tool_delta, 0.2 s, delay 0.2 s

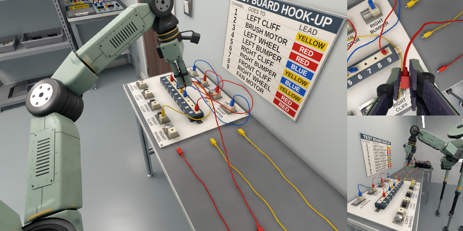R 23 371 595, 29 96 -3, -10 0 -99, 12. Base. Camera 593, -3 66 75, 100 4 0

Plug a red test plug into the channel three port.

R466417476513541475488
